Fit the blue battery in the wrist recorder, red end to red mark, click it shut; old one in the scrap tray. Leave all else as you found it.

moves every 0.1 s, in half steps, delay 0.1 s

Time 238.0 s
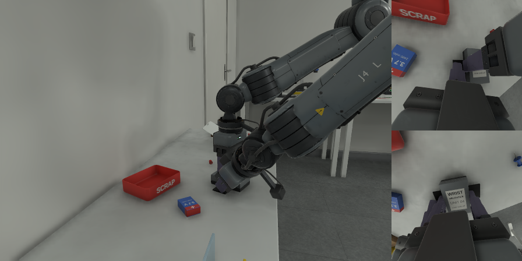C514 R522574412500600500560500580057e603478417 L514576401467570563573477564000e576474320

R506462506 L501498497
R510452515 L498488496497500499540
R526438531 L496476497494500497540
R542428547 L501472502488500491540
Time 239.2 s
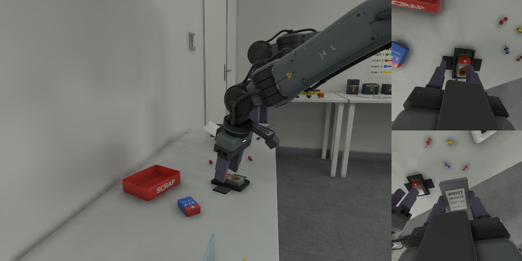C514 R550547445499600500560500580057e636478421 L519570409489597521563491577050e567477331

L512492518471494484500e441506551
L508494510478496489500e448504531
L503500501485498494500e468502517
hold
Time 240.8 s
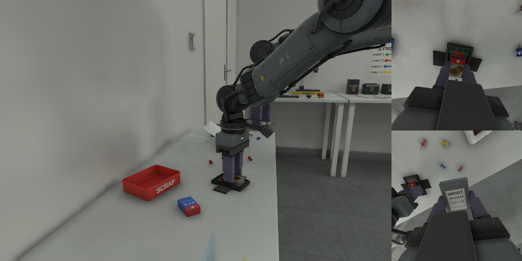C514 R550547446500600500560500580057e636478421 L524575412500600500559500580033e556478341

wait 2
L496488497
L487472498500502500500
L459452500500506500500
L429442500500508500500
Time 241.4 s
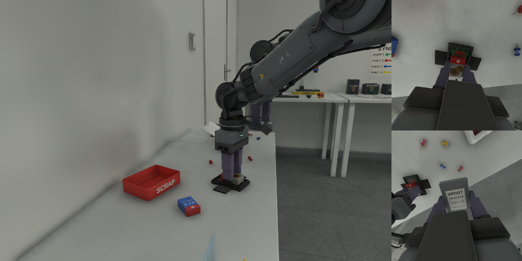C514 R550547446500600500560500580057e636478421 L522571412500600500561500580033e555479338

L402456500500512500500
L385478499500514500500
L378492499500514500500
L376498500500514500500
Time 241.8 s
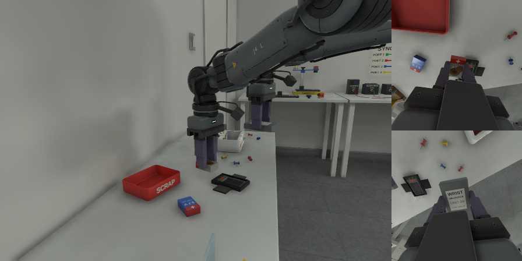C514 R550547446500600500560500580057e636478421 L499563411500600500568500574033e544479342

L381502500501514502500
L391504501501514502500
L418508500500510500500
L445508500500506500500
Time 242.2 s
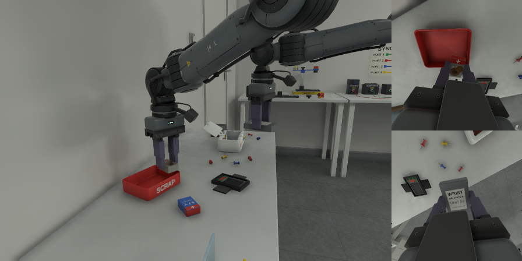C514 R550547446500600500560500580057e636478421 L477564411500600500574500567033e533476348

L475504500
hold
hold
hold
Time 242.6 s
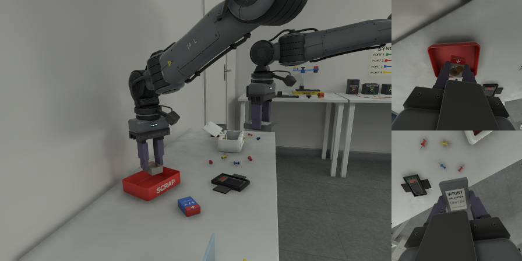C514 R550547446500600500560500580057e636478421 L469565411500600500576500565033e527474351

L500512500
L500526500
L501538502
L501544502
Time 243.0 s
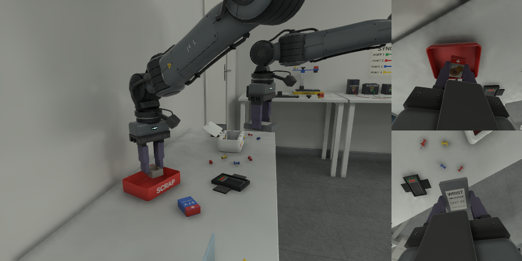C514 R550547446500600500560500580057e636478421 L469568411500600500576500565033e526473353

L500534500
L500520500500502500513
hold
L498502501
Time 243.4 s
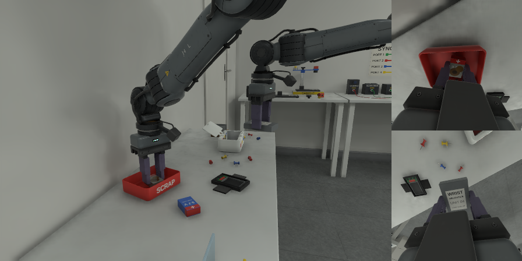C514 R550547446500600500560500580057e636478421 L469575411500600500577500564033e521470357

hold
hold
hold
hold
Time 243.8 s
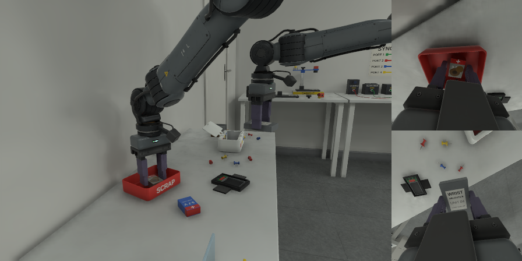C514 R550547446500600500560500580057e636478421 L469576412500600500577500564046e521470357

hold
L502488499
L502474499500500500510
L503462494
L512456484500502500500
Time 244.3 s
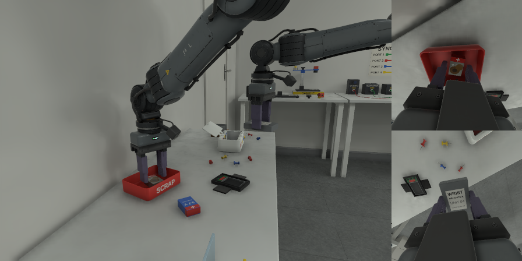C514 R550547446500600500560500580057e636478421 L470572411500600500577500564046e525473353

L532464459500508500500
R502500499 L554478436500514500500
L566492420500518500500
L570500416500518500500
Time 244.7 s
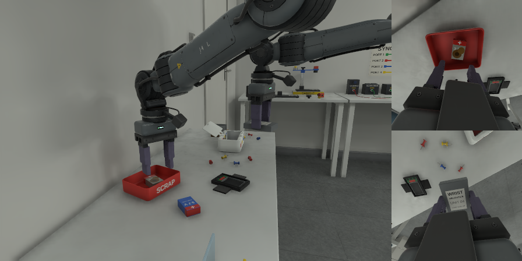C514 R550547446500600500560500580057e636478421 L478565401500600501581500558056e539479337

L566510418500518500500
L558516427499516498500
L543518446499512498500
L528516464500508500500
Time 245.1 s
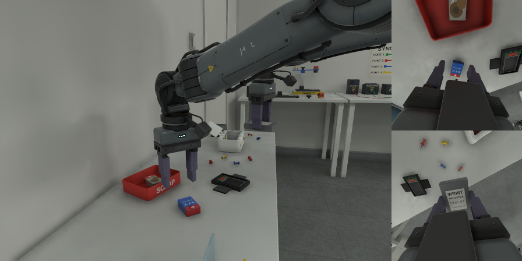C514 R550547446500600500560500580057e636478421 L491567384500600500588500548056e551480322

L515508482500504500500
L506502494500502500500
hold
hold
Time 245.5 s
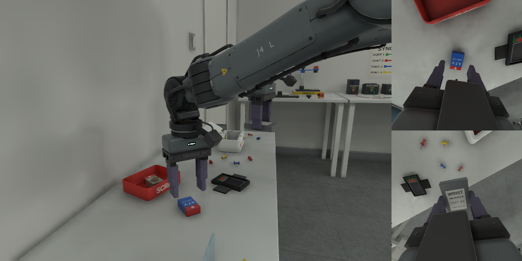C514 R550547446500600500560500580057e636478421 L494568381500600501589500545056e552480320

L500510500
L500522500500500500490
L500530500
L500532500
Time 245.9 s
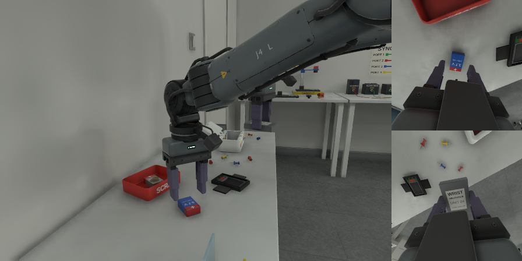C514 R550547446500600500560500580057e636478421 L494571381500600501589500545056e552480320

L500526500
L500518500500500500460
L500510500500500500460
L500504500500500500466
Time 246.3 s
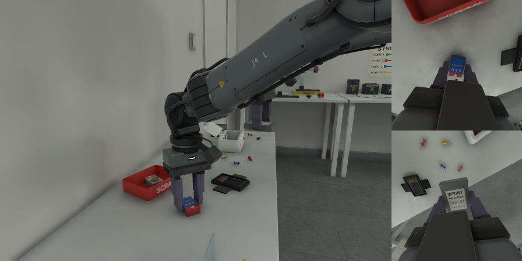C514 R550547446500600500560500580057e636478421 L494577381500600500589500545034e550480322

hold
hold
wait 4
L503492501498504501500
L506478506498512501500
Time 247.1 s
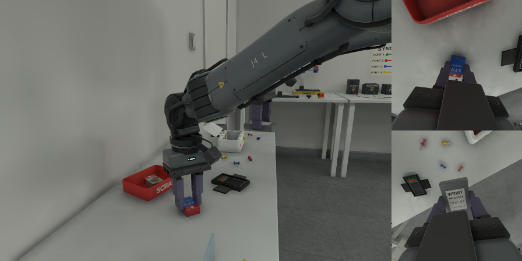C514 R550547446500600500560500580057e636478421 L494576381499600500590500544033e550480322

L515466515500536500500
L525460525499564498500
L529464532499582498500
L532470537502590499500
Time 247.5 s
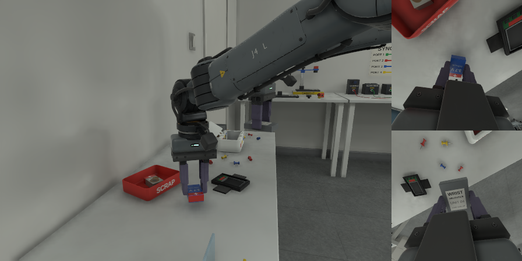C514 R550547446500600500560500580057e636478421 L499569385500600500599500510033e549480318

L535482538502594499500
L536494537499594498500
L535498538500592500500
L535498538500592500500
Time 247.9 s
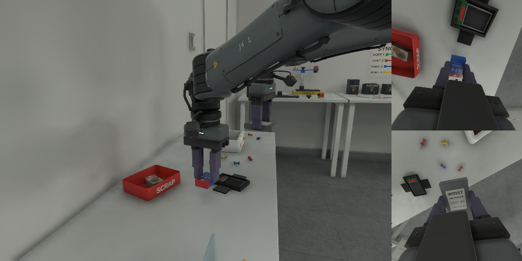C514 R550547446500600500560500580057e636478421 L507566395499600500576501435033e539479317

L535500535499592498500e464498522
L535500538499594498500e465496528
L537504539501594497500
L534508536501592497500
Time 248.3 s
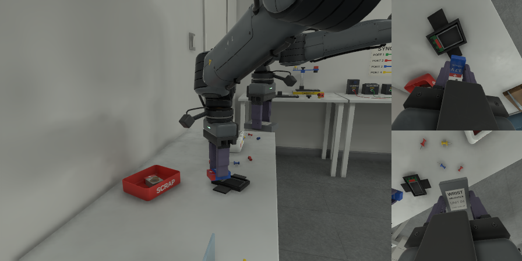C514 R550547446500600500560500580057e636477421 L515566403500600500514500401033e530478323

L534514536500592500500
L534518536500590500500
L527516528499572498500
L519512522499550498500
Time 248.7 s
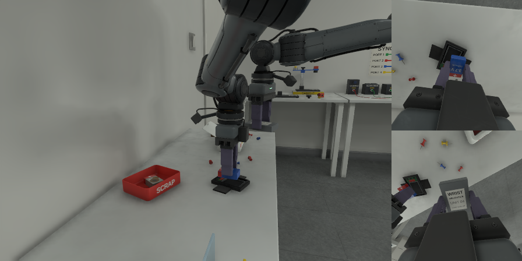C514 R550547446500600500560500580057e636478421 L522570410500600500451499413033e520475333

L510506510502528499500
hold
L501500497500500500500
hold
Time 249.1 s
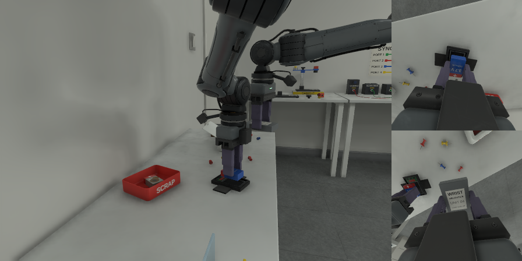C514 R550547446500600500560500580057e636478421 L523570411500600500440500420033e519475335

L501500502
L500506500
L500510500
L500514500
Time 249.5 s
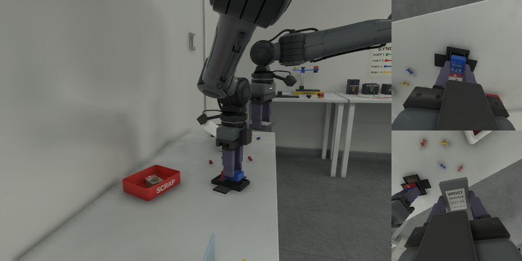C514 R550547446500600500560500580057e636478421 L524571411500600500440500420033e519475336

L500518500
L500516500
L501512502
hold
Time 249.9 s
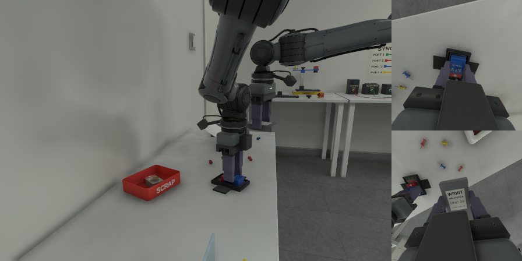C514 R550547446500600500560500580057e636478421 L524575412500600500441500420033e519474337

hold
L500500500
hold
L500500500500500500513
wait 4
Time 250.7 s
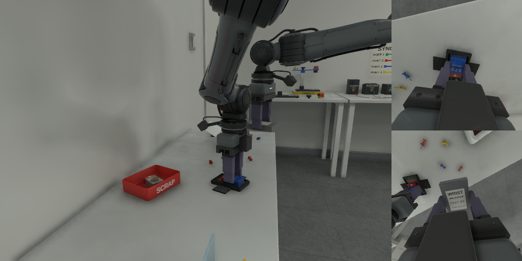C514 R550547446500600500560500580057e636478421 L524575412500600500441500420038e519474338

hold
R499502498 L500498500
R487510484 L499486498
R472520470 L499470494500500500540
R456532449 L492450473500500500540e504506454
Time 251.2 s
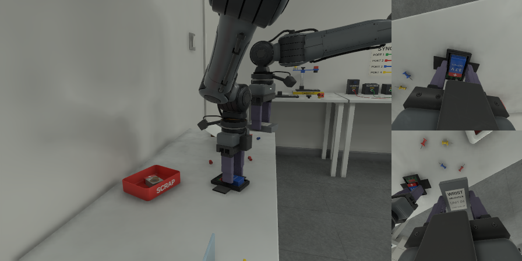C514 R548549443500600500560500580057e634478422 L524573411500600500441500420053e518475336

R445542434 L482436451499500498534e507508430
R440548428 L473438421
R441546430 L466448405
R443542433 L463464392498500501500
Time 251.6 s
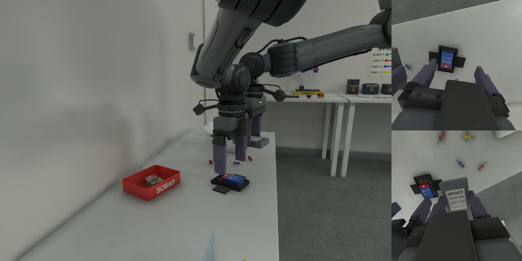C514 R536558430500600501560499580057e621480422 L520560399500600500441501420094e519475318

R448540439 L463478388
R456536449 L468486406e492476415
R464530456 L477490433e497480440
R474522469 L491496466
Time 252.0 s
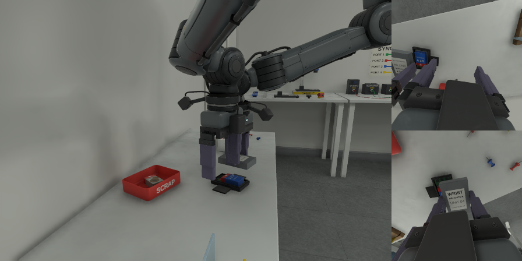C514 R525567417500600500560500580057e608479418 L512555377500600500441500420094e518470300

R482514480
R491506491 L501500502500500500500
R498502496
hold
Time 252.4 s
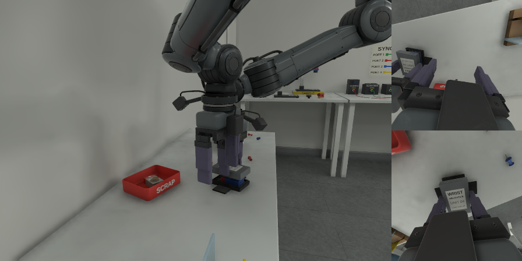C514 R522570413500600500560500580057e604478417 L511555374500600500441500420094e518470299

hold
R500508500
R499518498500502500500
R497520499
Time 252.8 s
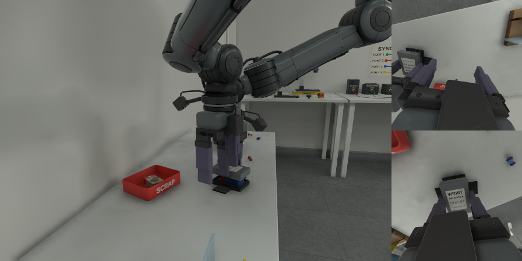C514 R522571413500600500560500580057e604478416 L511555374500600500441500420094e518470299

R498518501
R500514500
R500510500
R500512500
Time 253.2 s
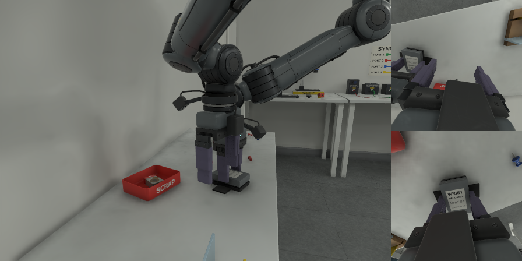C514 R522575412500600500560500580057e601478416 L511555374500600500441500420094e518470299

R500514500e494500506
R502518499e494502510
R502524499e493502508
hold
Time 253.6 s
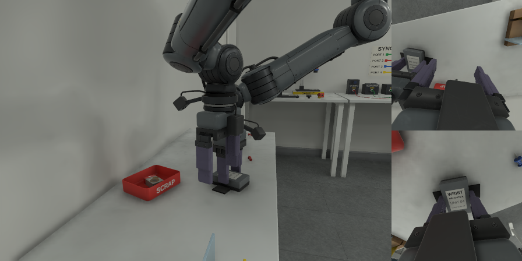C514 R522575412500600500560500580057e601478417 L512555375500600500441500420094e518470299

hold
R502514499
R502504499
R502496499
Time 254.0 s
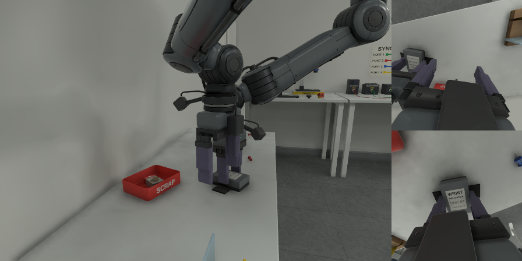C514 R522575412500600500560500580057e601478417 L511555375500600500441500420094e518470299

R500492500
R500492500 L500500500
hold
R500498500
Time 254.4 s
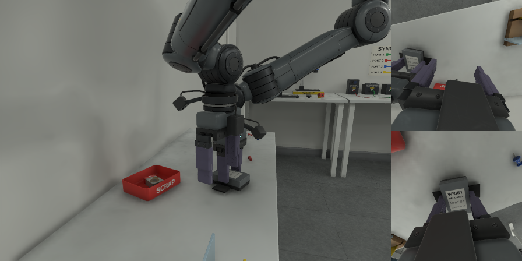C514 R522574412500600500560500580057e602478417 L511555374500600500441500420094e518470299

hold
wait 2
R500504500
R500508500500500500515
hold
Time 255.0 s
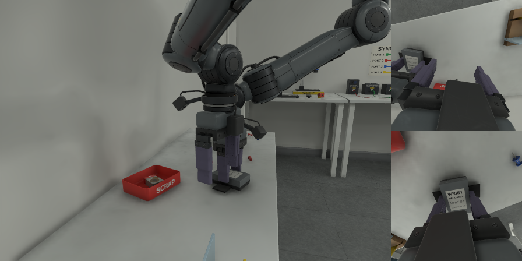C514 R522575412500600500560500580057e602478417 L511555374500600500441500420094e518470299

hold
hold
hold
hold
